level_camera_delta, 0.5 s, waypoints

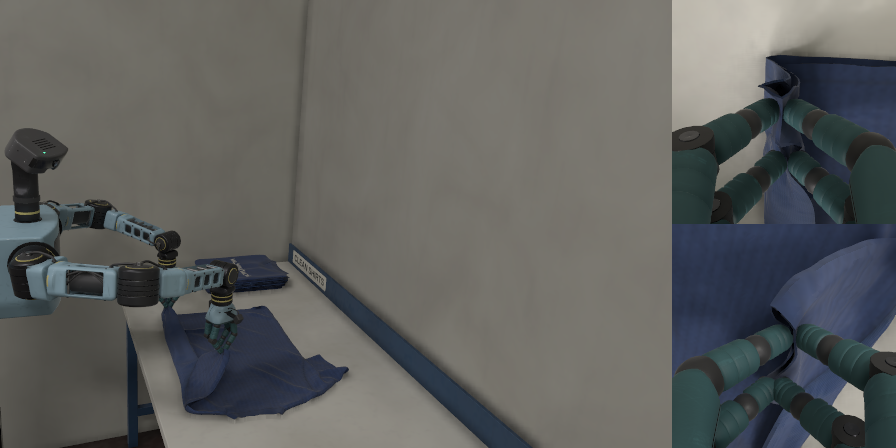R -261 827 1537, 1 100 0, -69 0 -72, 0, tips 18 -3 130, 19 13 130, -19 -1 129, -19 -12 130. L -517 877 1917, 0 100 0, 93 0 37, 0, tips 18 6 132, 19 -9 133, -19 -5 133, -19 10 132. Base. Camera 1750, 2 27 96, 100 -9 0

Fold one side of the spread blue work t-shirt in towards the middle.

R501501500500500501500t500515491i500476488m500479486r500523488 L501501501500499500501t500482492i500525487m500523487r500477488 B544499500
